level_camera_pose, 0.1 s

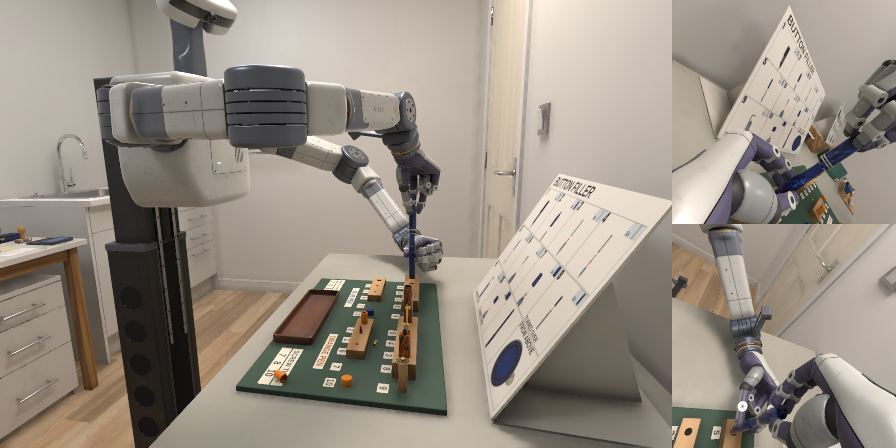R 165 126 840, 2 100 0, 62 -2 79, 9, tips 14 33 124, 23 57 125, 6 57 125, -10 43 57, -22 42 51. L 168 234 845, -59 0 -81, -81 0 59, 9, tips 15 -36 125, 23 -59 126, 6 -60 125, -10 -43 56, -22 -41 51. Base. Camera 1121, -1 18 98, 100 3 0
R541532460502600500562498579009t500500500i500500500m500500500r500500500l500500500 L542558461441500419419500559009t500500500i500500500m500500500r500500500l500500500 B500500500

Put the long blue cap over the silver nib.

R541533460502600500562498579000t500508498i499496499m500496498 L542558461441500419419500559000t504476491i499513495m499510496r500501500l501501501
